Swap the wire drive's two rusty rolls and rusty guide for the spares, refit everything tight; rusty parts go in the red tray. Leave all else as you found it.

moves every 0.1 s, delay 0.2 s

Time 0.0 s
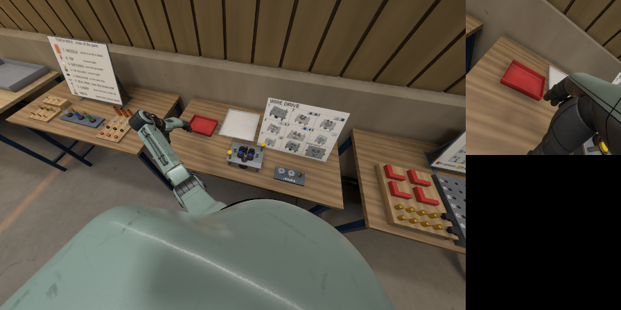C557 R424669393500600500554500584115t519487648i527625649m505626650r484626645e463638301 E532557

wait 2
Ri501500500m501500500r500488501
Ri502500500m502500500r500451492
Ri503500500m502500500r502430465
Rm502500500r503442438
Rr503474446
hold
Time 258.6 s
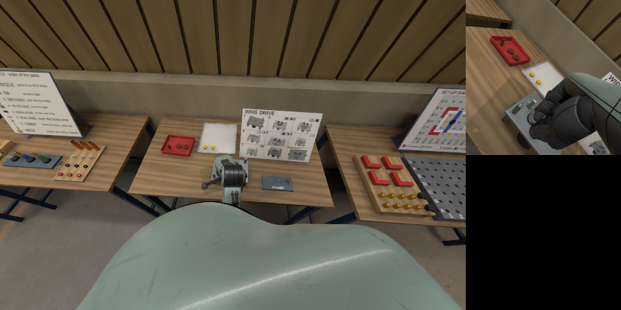C556 R490670340500600501481499598005t520544649i531568650m508569650r486552568e495666242 E474556

R513510546
R511511540
R507513531
R503514517
R501513506
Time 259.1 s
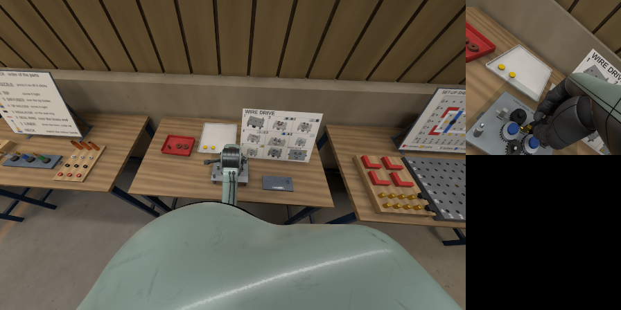C556 R497676361499600499507501600005t520544649i531568650m508569650r486552568e496665258 E474556

R500508501
hold
hold
R500500500501501500500
R499503499502502499500
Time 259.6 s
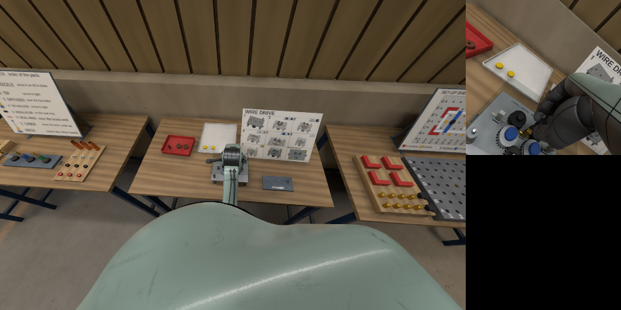C556 R498681364500600500507501600005t520544649i531568650m508569650r486552568e496665259 E474556

R499505498503502499500
hold
R500501500501501500500
hold
hold
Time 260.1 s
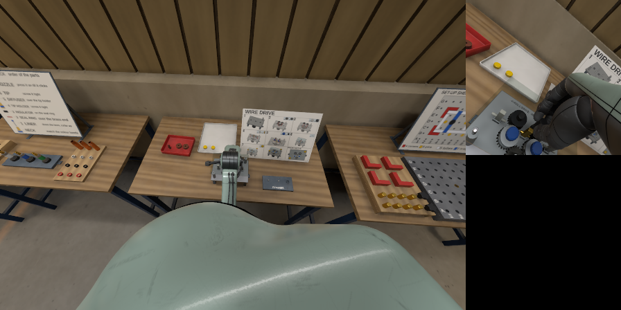C556 R498682364501600503510497599005t520544649i531568650m508569650r486552568e496666256 E474556

hold
R500501499
R500504499
R500506500
R500505501
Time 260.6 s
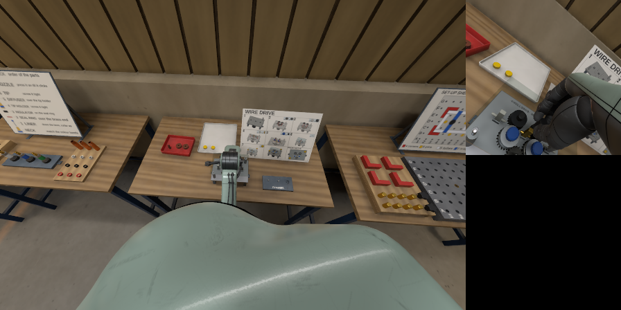C556 R498683364501600503510497599005t520544649i531568650m508569650r486552568e496666255 E474556

R500505500
R500505499
R500505500
hold
hold
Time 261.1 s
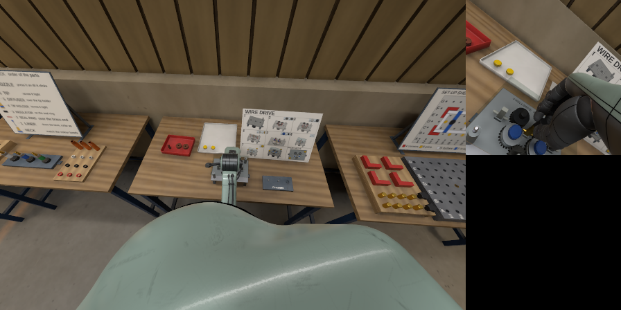C556 R498686364501600503510497599005t520544649i531568650m508569650r486552568e496666254 E474556

hold
Rt501510497i499495499m500495498
R500500499t500502500i500499500m500499500
Rt500499500i500501500m500501500
hold
R500501500t500499499i500501499m500501499
Rt500499500
Rt500496500i500504500m500504500
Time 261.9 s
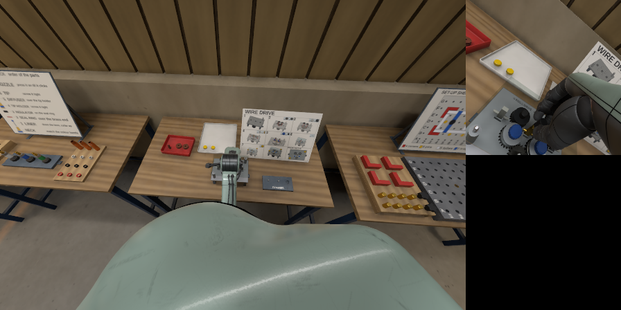C556 R498687364501600503510497599008t520543649i531570650m508570650r486552568e496666253 E474556

Rt500493500i499508500m500508500r500498504
Rm500508500r500499506
Rt500497500i500503500m500503500r500499506
Rr500499506
Rm500498500r500499505
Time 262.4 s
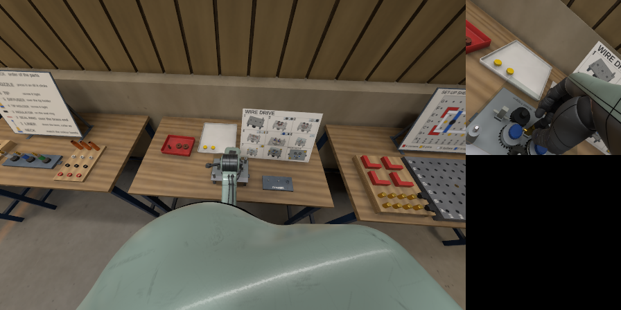C556 R498687364501600503510497599023t519536648i530577649m508578649r486550572e496666253 E474556

Rr500499504
Rr500499503
hold
R500498500t500497500i500503500m500503500
R500491500t500495500i500504500m500505500
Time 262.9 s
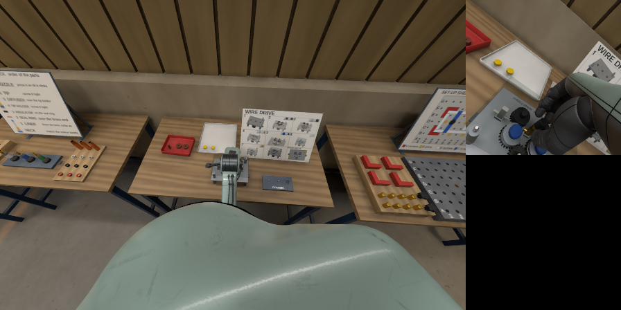C556 R498687364501600503510497599022t519536649i531577650m508577649r486548579e496666253 E474556

R499483501t500496500
R497474505500499500500
R493472513500497500500
R485482527499496500500
R478494539499496500500
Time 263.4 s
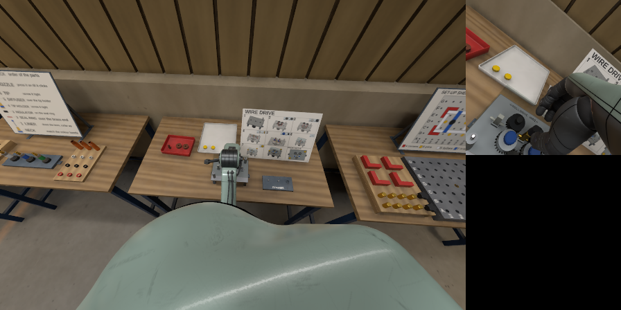C556 R497678366501600503509497600030t519531649i531581650m508581649r486548580e496665258 E474556

R475504543499496500500
R475511543500496500500
R476515541500495500500
R477518540500495501500
R477522540501496501500
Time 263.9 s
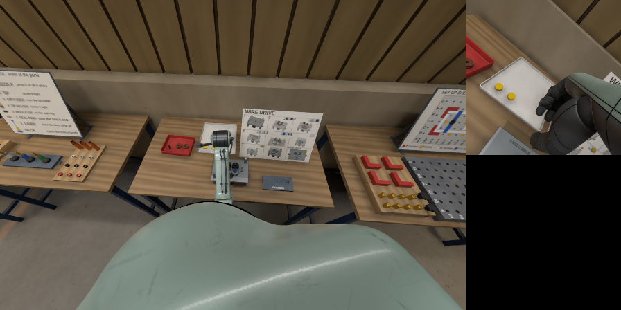C556 R485678387501600501501499600031t519531649i531581650m508581649r486548580e494661278 E474556

R478525539501496500500
R479527537501496500500
R480530534501496501500
R483533529501496501500
R487533523501496501500
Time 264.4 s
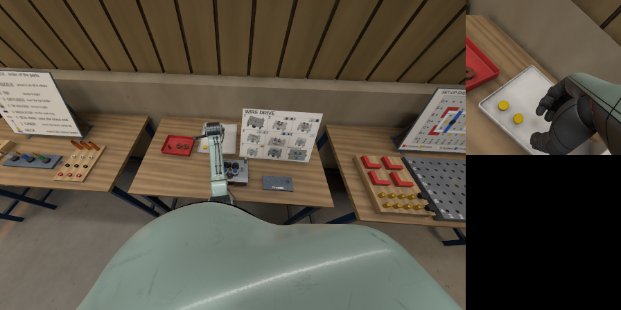C556 R472693410500600499492501600031t519531649i531581650m508581649r486548580e489653297 E474556

R492528514502497500500
R496520506502498500500
R499510501
hold
hold
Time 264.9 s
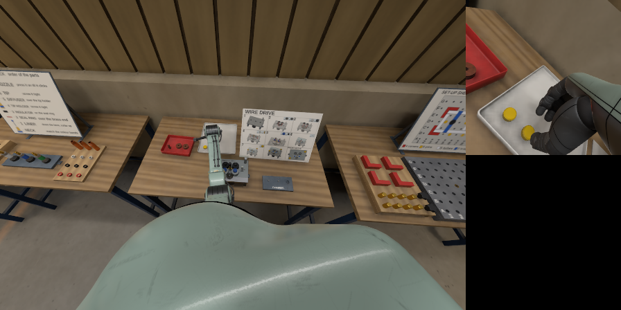C556 R467705417500600499487501599031t519531649i531581650m508581649r486548580e488649303 E474556

hold
R500508499
R500516499
R500520499
R500520500
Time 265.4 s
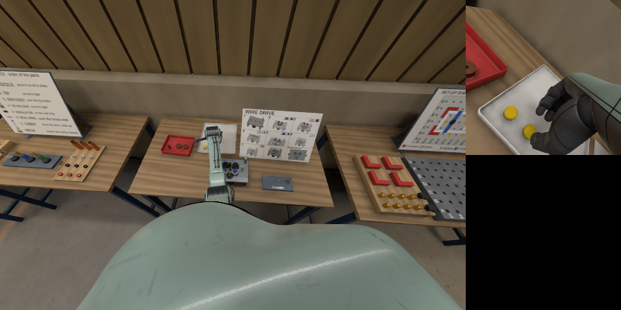C556 R468708417500600500487500599031t519531649i531581650m508581649r486548580e488649302 E474556

R500517499
R500512499
R500506500
R500502500
hold
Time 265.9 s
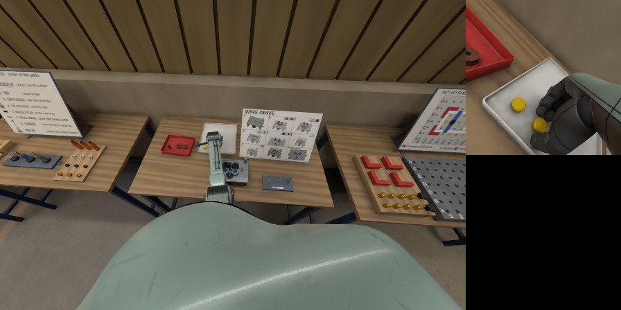C556 R468717416500600500487500599031t519531649i531581650m508581649r486548580e488649302 E474556

hold
Rt500504500i500498500m500497500
Rt500506500i500496500m500496500
Rm500496500
Rt500505500i500496500m500496500
Rt500499500i500501500m500496500
Rt500501500i499500500m501500500
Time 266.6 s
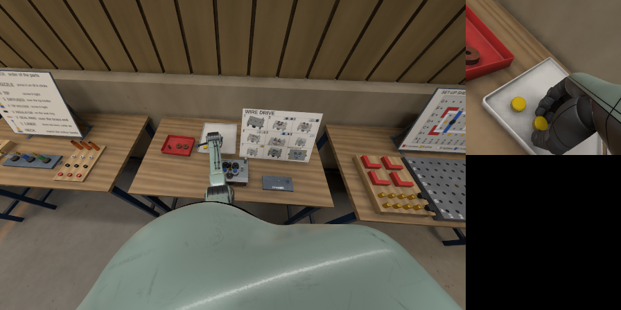C556 R468717417500600500487500599023t519536649i531578650m508578650r486548580e488649302 E474556

Rt501507498i499497499m500499499r500500499
Rt501513497i499494499m500497498r500500496
Rt501508498i500496499m500497499
Rt501508498i500495499m500496499r500500496
Rt501509498r500500497
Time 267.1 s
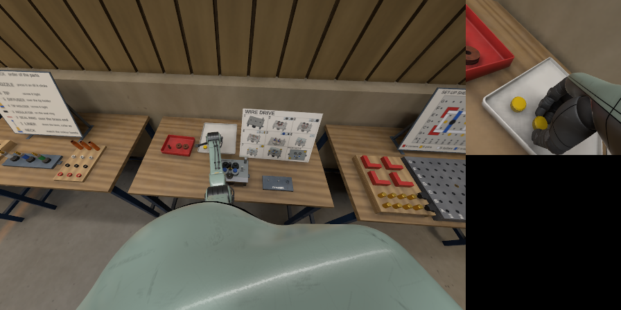C556 R468717417500600500487500599020t519538648i531577650m508577649r486548577e488649302 E474556

Rt501511497i499494498m500495498r500500497
Rm500494498r500501497
R500496500r500501497
R500488500i499494499r500501497
R500477499500497500500
